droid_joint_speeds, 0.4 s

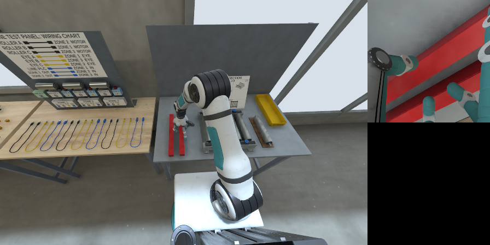R joints -19 42 103 0 34 -71, 561 173 85, 0 0 -100, 1 100 0, 54, tips 0 -35 146, 102 -33 138, 20 28 146, -20 28 146, -101 -33 139. Torso joints 768. Base. Camera 17 184 886, 60 -4 -80, -6 -100 0

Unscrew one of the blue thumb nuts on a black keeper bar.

[0.29, -0.21, -0.01, 0.00, 0.22, 1.36, 0.65, 0.000, 0.001, 0.003, 0.012, -0.004, -0.011, 0.000, 0.000, 0.000, 0.000, -0.001, 0.002, -0.016, -0.005, -0.014, 0.000, 0.000, 0.000, 0.000]
